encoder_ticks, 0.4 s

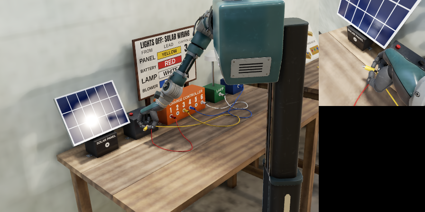R joints 13 80 -69 93 -31 -15 148, 392 -420 84, 14 31 -94, 91 -42 0, 1, tips 18 36 105, 18 58 107, 6 45 64, -10 43 57, -21 42 52. Torso joints 900. Base. Camera 202 999 770, 8 -92 -37, -100 -5 -8
2200,2957,1258,3109,1691,1881,3737,1,18,36,105,18,58,107,6,45,64,-10,43,57,-21,42,52,900,0,0,2048

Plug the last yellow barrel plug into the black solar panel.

2262,2909,1217,3183,1982,1618,3652,0,18,39,104,19,54,105,6,45,64,-10,43,57,-21,42,52,900,0,0,2048
